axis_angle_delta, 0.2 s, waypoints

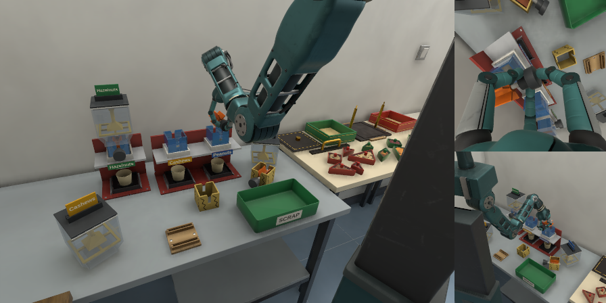R 485 -198 255, 3 -1 -100, -14 99 -1, 25, tips 0 -21 151, 17 10 150, -19 11 151. Base. Camera -94 402 611, 60 -64 -49, -71 -70 4

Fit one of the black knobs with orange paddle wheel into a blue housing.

position: 0.0 0.0 -1.2; rotation: -0.22 -0.96 -0.18 0.1; gripper: 1.1; thumb: 0.0 1.7 -0.8; index: -1.7 -1.0 -0.9; middle: 2.0 -1.5 -1.3
base: 0.0 0.0 0.0
